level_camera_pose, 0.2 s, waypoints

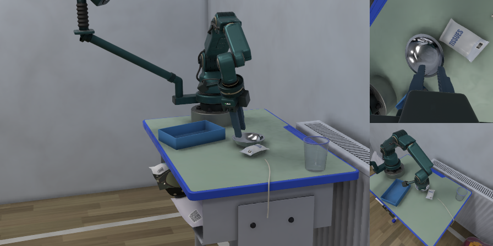R 143 478 1523, 19 91 38, -40 43 -81, 22. Camera 532, -1 29 96, 100 3 0
R536619631519591538460543419022

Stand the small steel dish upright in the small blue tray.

R537622627519591538460542419022
